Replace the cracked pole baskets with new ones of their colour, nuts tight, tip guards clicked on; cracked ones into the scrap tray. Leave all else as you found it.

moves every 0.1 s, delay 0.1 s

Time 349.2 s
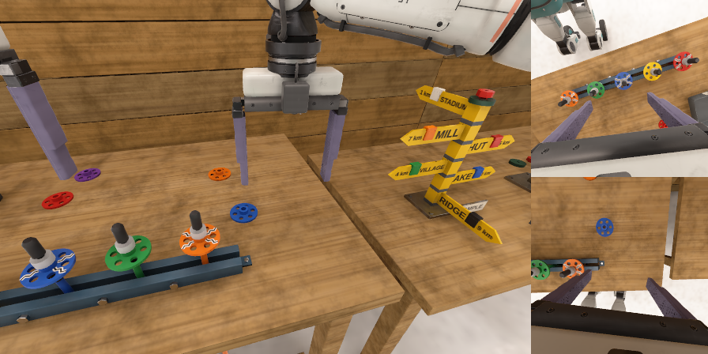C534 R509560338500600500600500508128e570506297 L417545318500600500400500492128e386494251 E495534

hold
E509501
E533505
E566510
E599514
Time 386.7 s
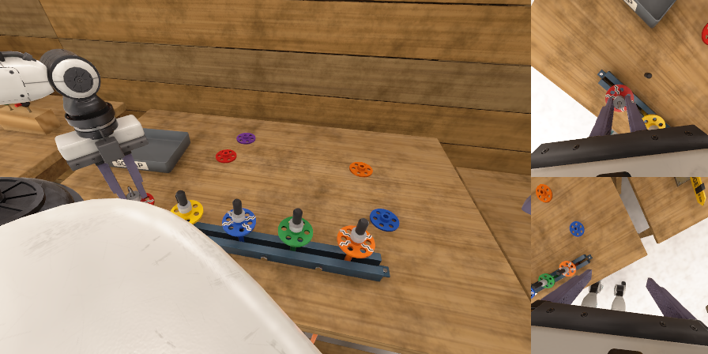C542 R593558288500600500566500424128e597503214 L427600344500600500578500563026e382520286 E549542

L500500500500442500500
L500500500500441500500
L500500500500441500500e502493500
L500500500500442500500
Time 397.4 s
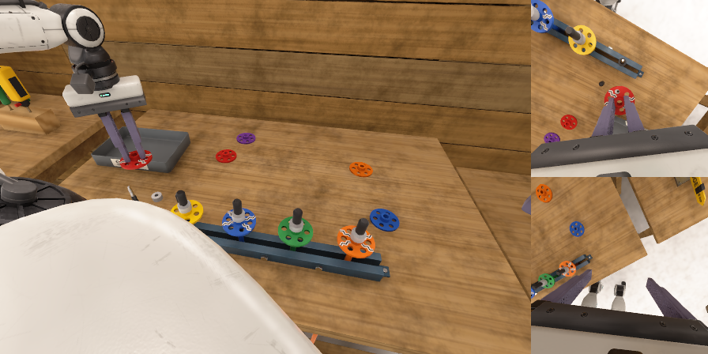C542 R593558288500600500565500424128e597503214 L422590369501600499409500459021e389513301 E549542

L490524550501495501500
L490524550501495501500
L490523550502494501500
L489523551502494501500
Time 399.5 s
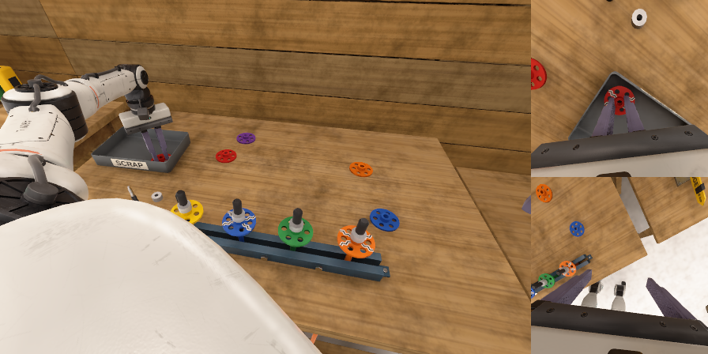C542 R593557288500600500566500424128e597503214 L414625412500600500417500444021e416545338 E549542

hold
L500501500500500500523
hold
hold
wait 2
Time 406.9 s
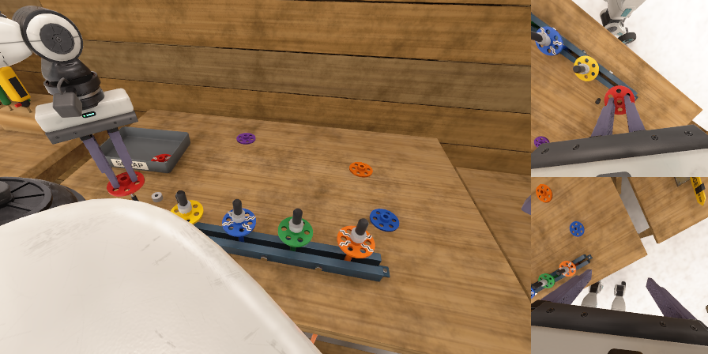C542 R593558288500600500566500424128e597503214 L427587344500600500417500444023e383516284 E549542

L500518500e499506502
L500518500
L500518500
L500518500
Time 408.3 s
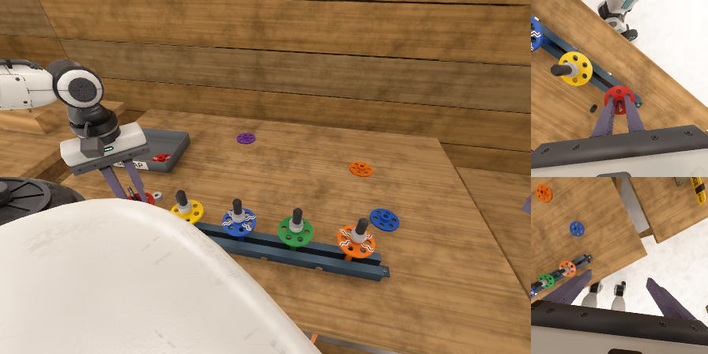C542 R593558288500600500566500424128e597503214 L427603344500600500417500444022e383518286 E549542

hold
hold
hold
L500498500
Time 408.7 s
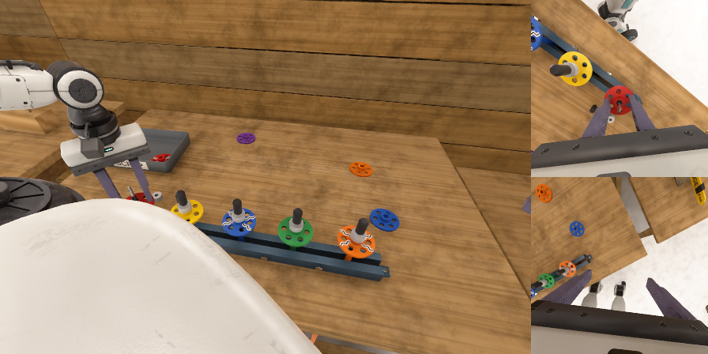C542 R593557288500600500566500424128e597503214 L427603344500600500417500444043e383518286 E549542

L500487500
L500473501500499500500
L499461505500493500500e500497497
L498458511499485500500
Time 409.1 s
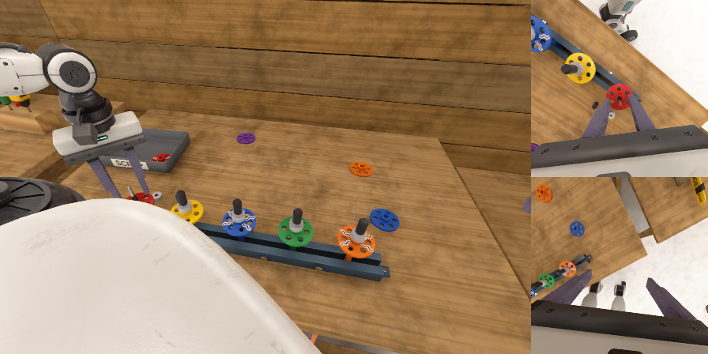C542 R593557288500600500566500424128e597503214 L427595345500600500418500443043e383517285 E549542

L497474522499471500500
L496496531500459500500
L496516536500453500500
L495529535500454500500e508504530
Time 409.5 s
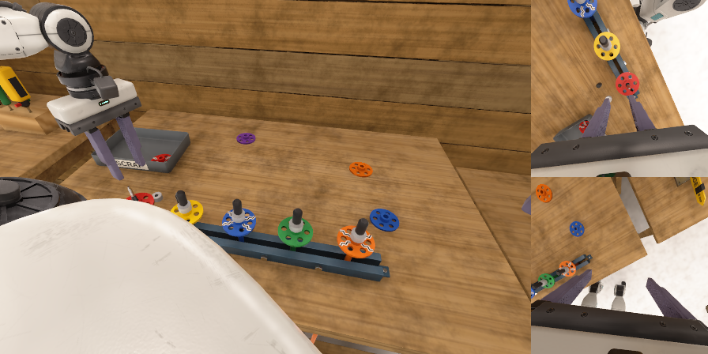C542 R593558288500600500566500424128e597503214 L426587353500600500447500415044e385514291 E549542

L495539531501459500500e507509527
L495544526501465500500
L497547519501474500500
L498547514501483500500
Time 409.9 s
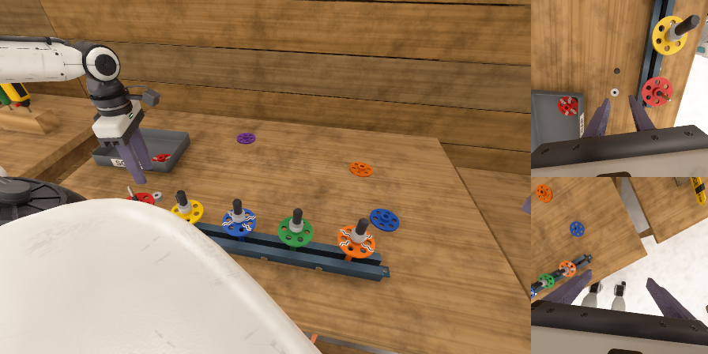C542 R593558288500600500566500424128e597503213 L424605368500600499512499401044e388517303 E549542

L499539507501491500500
L499527503501496501500
L500514500
L500505500
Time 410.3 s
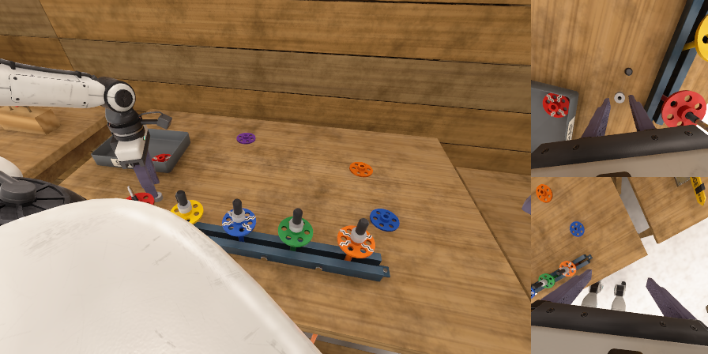C542 R593558288500600500565500424128e597503213 L423620370500600500524500403043e391520310 E549542

hold
hold
hold
L500509500
L500517500
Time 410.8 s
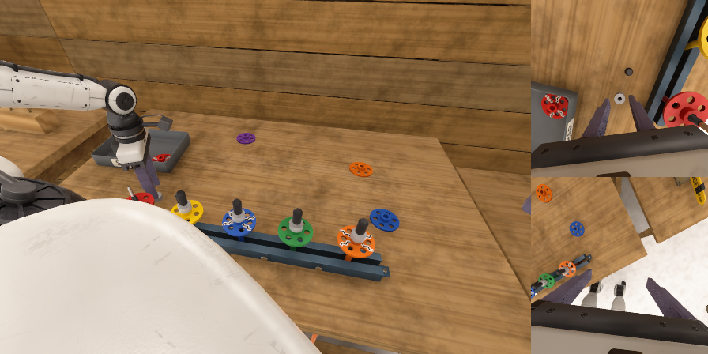C542 R593558288500600500566500424128e597503214 L423621371500600500524500403043e391521311 E549542

L500517500
L500512500
L500506500
hold
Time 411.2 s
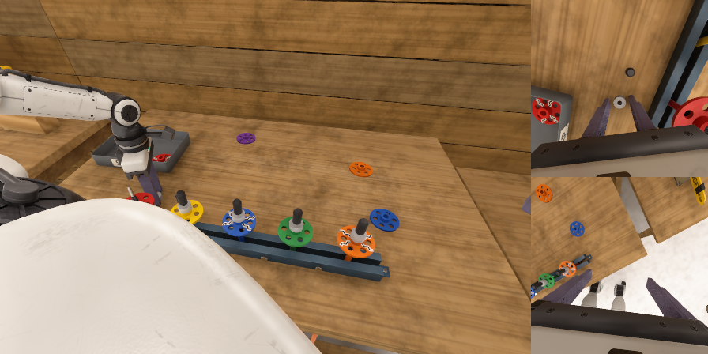C542 R593558288500600500566500424128e597503214 L423627370500600500524500403043e392522313 E549542

hold
L500500500500500499460
L500500500500500499460
L500500500500500500460
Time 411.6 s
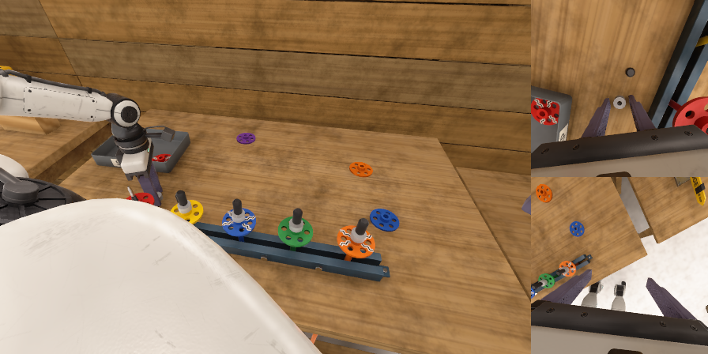C542 R593558288500600500566500424128e597503214 L423627370500600500524500403043e392522313 E549542

L500500500500500500460
hold
hold
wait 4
L501486500500498500500
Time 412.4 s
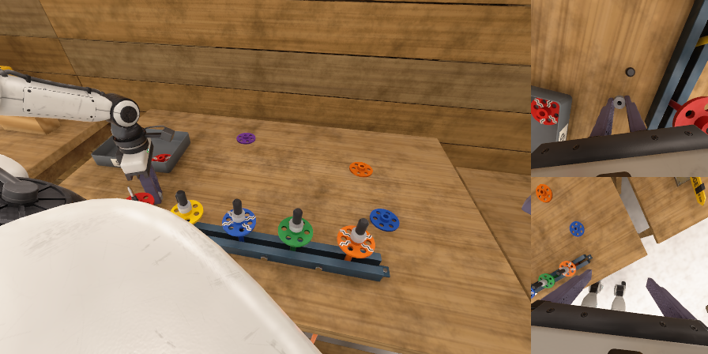C542 R593558288500600500566500424128e597503214 L423627370500600500524500403025e392522313 E549542

L501471500500496500500
L500458499500494500500e493493485
L500451499500493500500
L500448496499492500500
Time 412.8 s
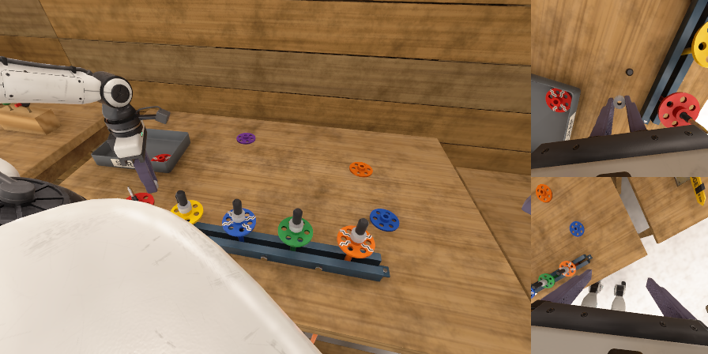C542 R593558288500600500565500424128e597503214 L423613370500600501531501405025e390520309 E549542

L501449491499491500500
L503455480500490500500
L504463469500489500500
L506475458499490500500e492489466
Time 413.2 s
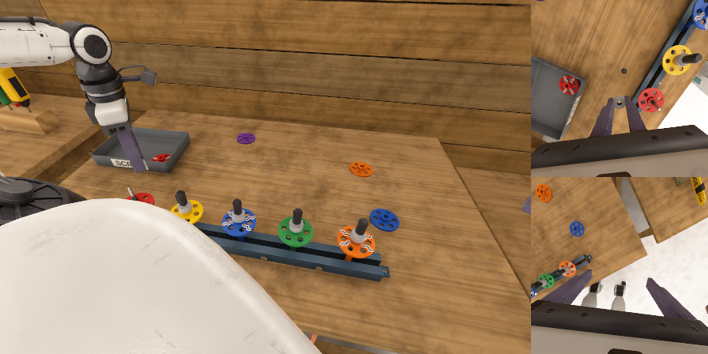C542 R593558288500600500566500424128e597503213 L424594366500600501542501409025e388514300 E549542

L507486453499491500500
L506494461499493500500
L504498472499496499500
L503501485499498499500
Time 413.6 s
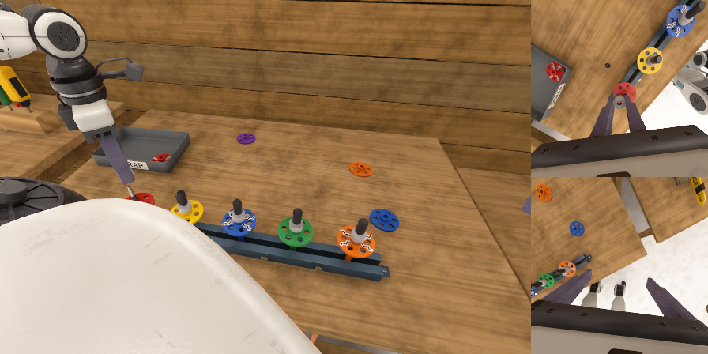C542 R593558288500600500566500424128e597503214 L427586347500600501554501416025e385509285 E549542

L501501495
hold
hold
hold
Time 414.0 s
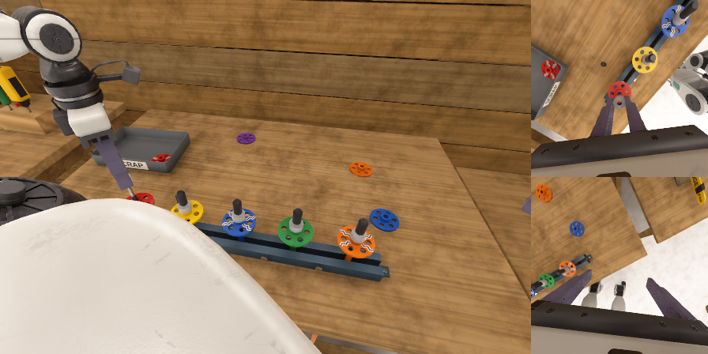C542 R593558288500600500566500424128e597503214 L427587344500600500555500417025e385509282 E549542

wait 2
L500508500
L500515499
L500517500
L500517500
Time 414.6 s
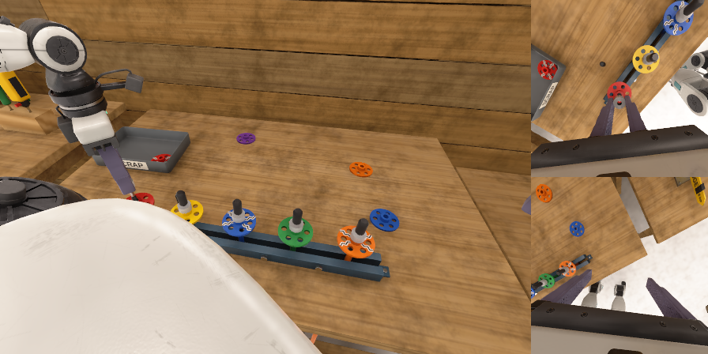C542 R593558288500600500566500424128e597503213 L427591344500600500555500417025e385509283 E549542

L500517500
L500516500
L500513500
L500510500500504500500e499506504
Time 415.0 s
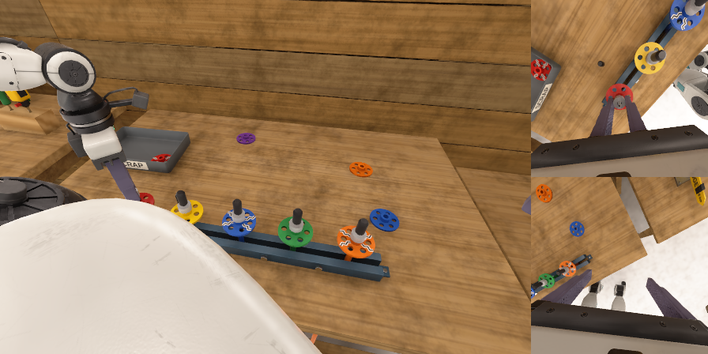C542 R593558288500600500566500424128e597503214 L427597344500600500555500417025e385510285 E549542

L500505500500524500500e498508502
L500502500500546500500e497509500
L500502500500556500500
L500502499500558500500
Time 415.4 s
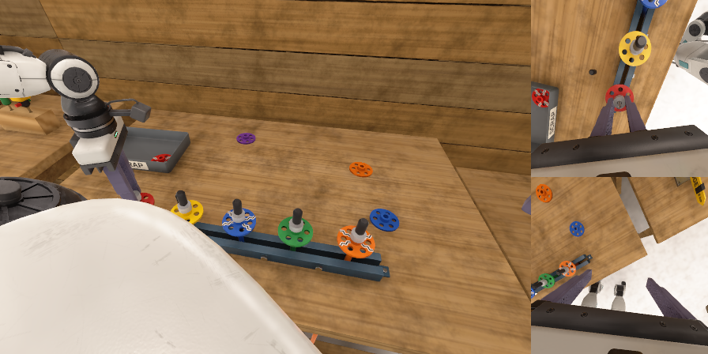C542 R593558288500600500566500424128e597503214 L427600344500600500513500401025e384513285 E549542

L500502499500559500500e497510500
L500502499500559500500
L500502499500559500500
L500502499500559500500e498509500
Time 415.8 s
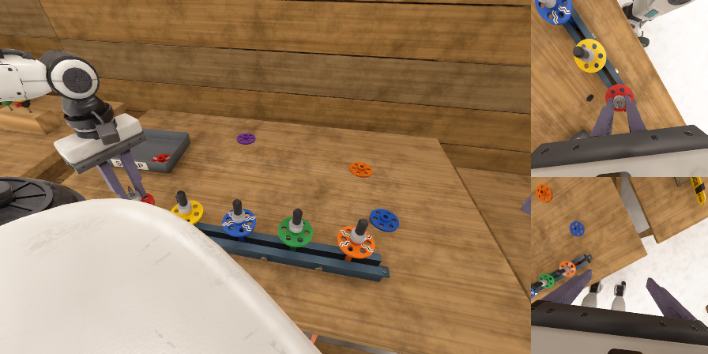C542 R593558288500600500566500424128e597503214 L427600344500600500440500420025e383516285 E549542

L500502498500559500500
L500502498500558500500e498509499
L500502498500558500500
L500502498500559500500
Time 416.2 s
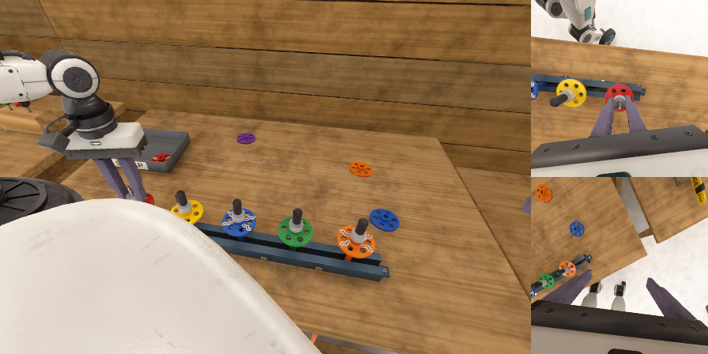C542 R593558288500600500565500424128e597503213 L427600344500600500400500506025e382519285 E549542

L499502498500559500500e498507498
L499502498500559500500
L499502498500559500500
L499502498500558500500e498508498
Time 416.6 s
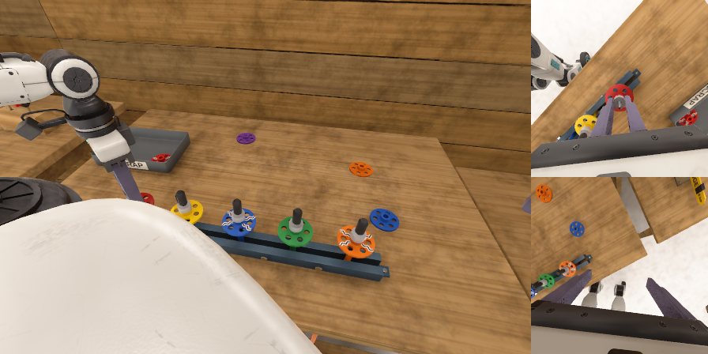C542 R593558288500600500566500424128e597503214 L427600344500600500442500581025e381522285 E549542

L499502499500558500500
L499502499500559500500
L498502499500559501500e499505499
L498502499500558500500
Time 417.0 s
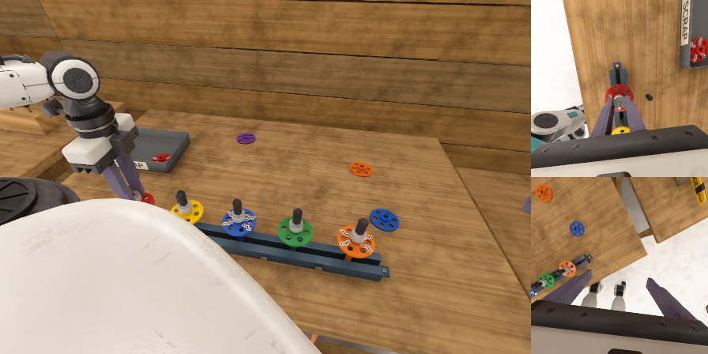C542 R593558288500600500566500424128e597503214 L427600344500600500514500599025e381524286 E549542

L498502499500558500500
L499502500500559501500e498505499
L499502500500559500500
L499502500500559500500e499505499
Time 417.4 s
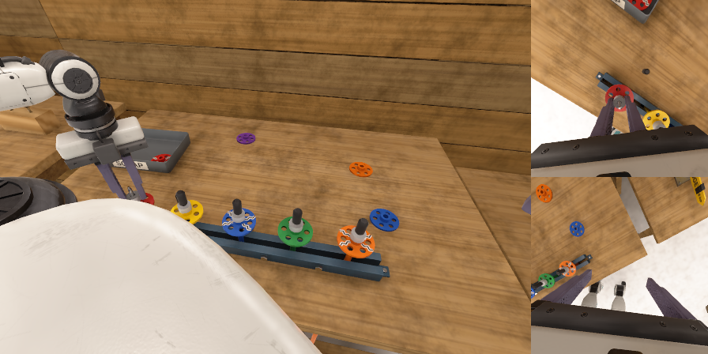C542 R593558288500600500566500424128e597503214 L427600344500600500591500542025e381527285 E549542

L499502500500558500500
L499502500500555500512e498505497
L499502500500536500500
L500502500500516500500
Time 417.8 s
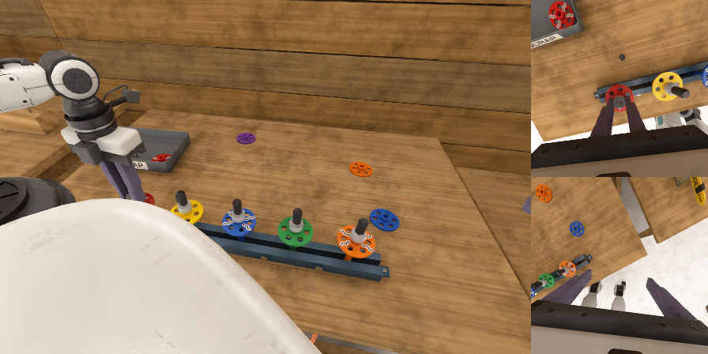C542 R593558288500600500565500424128e597503214 L427600344500600500593500463025e380528285 E549542

hold
hold
hold
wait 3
L500499500500476500500
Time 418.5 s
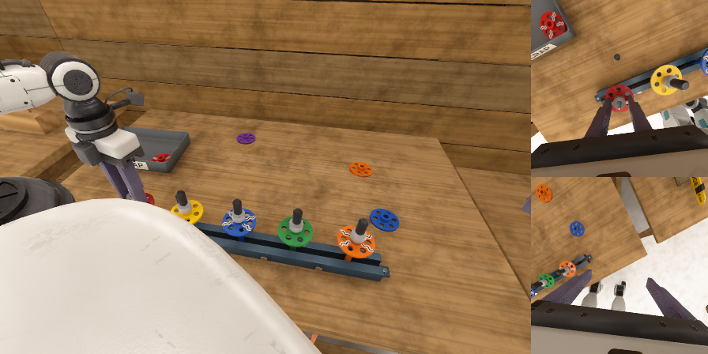C542 R593558288500600500566500424128e597503214 L427600344500600500590500457037e380529285 E549542

L500499500500451500500e500499500
L500499500500442500500
L500499500500442500500
L500499500500442500500e501494500
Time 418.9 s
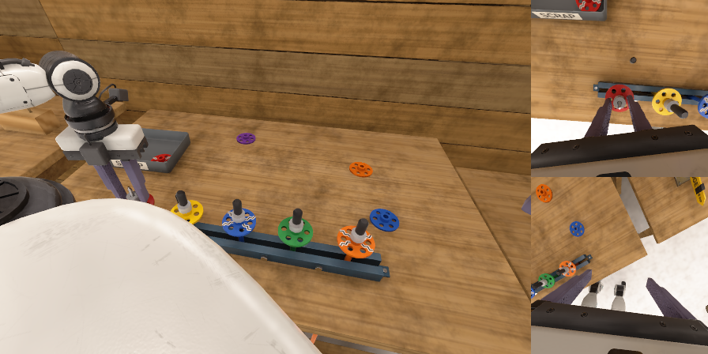C542 R593558288500600500566500424128e597503214 L427600344500600500600500502037e381528285 E549542

L500499500500441500500
L499500500500441500500e501496500
L499500500500442500500
L500500500500442500500e501497501
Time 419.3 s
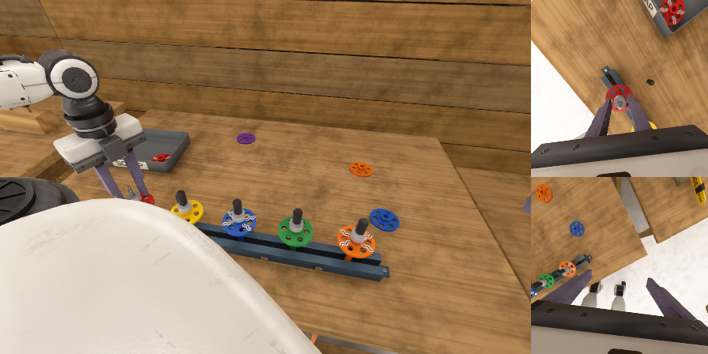C542 R593558288500600500565500424128e597503214 L427600344500600500552500585037e381525285 E549542

L500500500500442500500
L500500500500442500500e501495500
L500500500500441500500
L500500500500441500500e501495500
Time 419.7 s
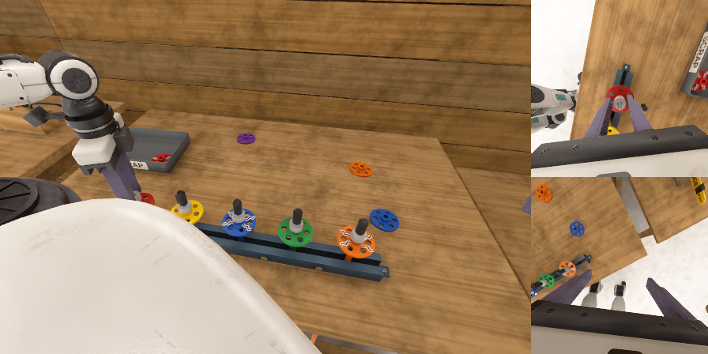C542 R593558288500600500566500424128e597503214 L427600344500600500468500595037e381523285 E549542

L500500500500442500500
L500500500500442500500e502495502
L500500500500442500500
L500500500500441500500
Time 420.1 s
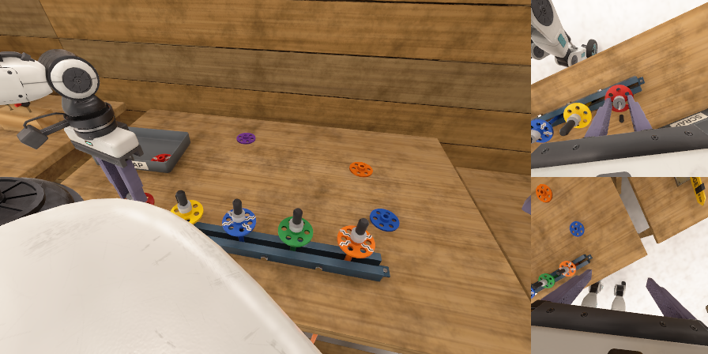C542 R593558288500600500565500424128e597503214 L427600344500600500406500534037e382520285 E549542

L500500499500441499500e502495500
L501500500500442499500
L500500500500442500500
L500500500500442500500e502493500
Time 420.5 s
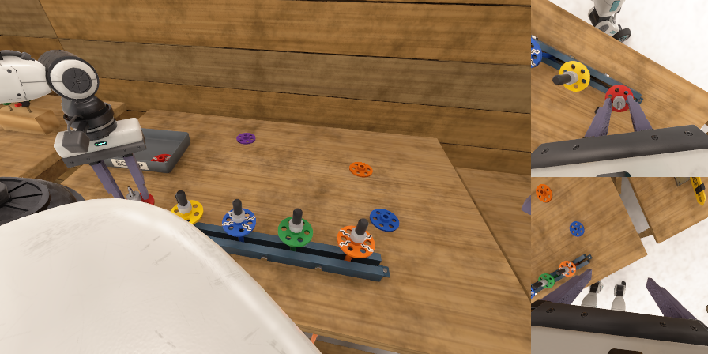C542 R593558288500600500566500424128e597503214 L427600344500600500414500449037e383518285 E549542

L500500500500442500500
L500500500500441500500
L500500500500441500500e502493500
L500500500500442500500
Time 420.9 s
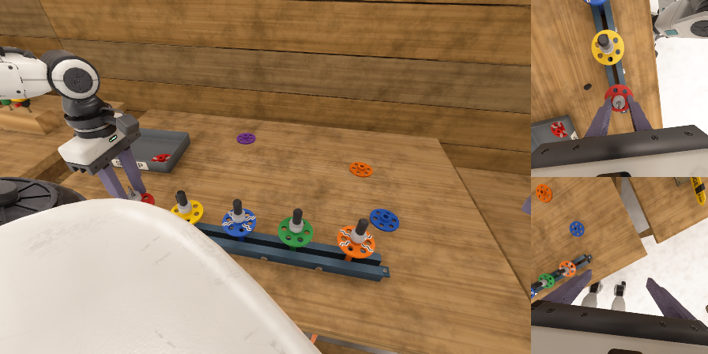C542 R593558288500600500566500424128e597503214 L427600344500600500485500401037e384513286 E549542

L500500500500446500463
L500500500501464500500
L500500500501489500500
L500500500500520500500e497507499
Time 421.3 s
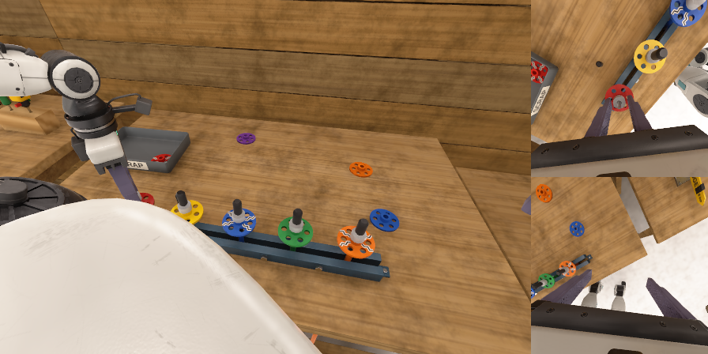C542 R593558288500600500566500424128e597503213 L427600344500600500556500417037e385510286 E549542

L500501500500546500500
L501501500500557500500
L501501499499559500500e497510501
L501501499499559500500
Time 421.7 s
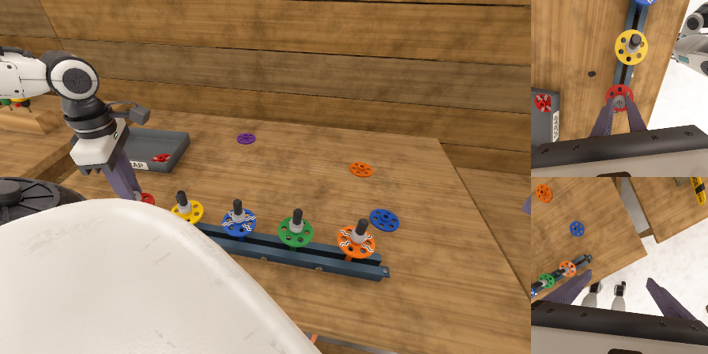C542 R593558288500600500566500424128e597503214 L427600344500600501505501400026e384513285 E549542

L501501499499559500500
L501501499499559500500e497510501
L500501498499559500500
L500501498499559500500
